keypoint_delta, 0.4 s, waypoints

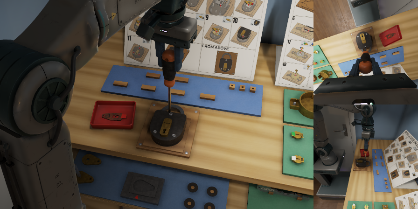R 2 515 579, 0 100 0, -90 0 44, 31. Camera 1584, -4 75 66, 100 6 0

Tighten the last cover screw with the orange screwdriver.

R490499499493501544510501458
